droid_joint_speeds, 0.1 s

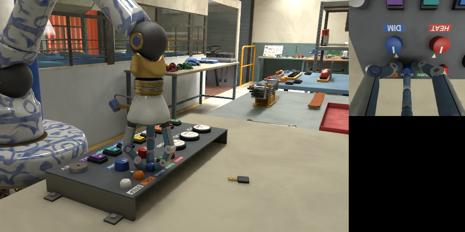R joints -10 26 -12 105 7 49 -66, 508 -1 67, 0 -1 -100, 50 87 0, 25, tips 0 -20 146, 17 10 146, -19 11 147. Torso joints 495. Base. Camera 846 -513 322, -46 85 -24, 88 48 1

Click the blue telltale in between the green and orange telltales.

[-0.01, -0.05, 0.00, -0.08, -0.02, 0.13, 0.03, 0.86, 0.000, 0.028, 0.000, -0.024, -0.016, 0.005, 0.017, -0.013, 0.000, 0.000, 0.000, 0.000, 0.00]
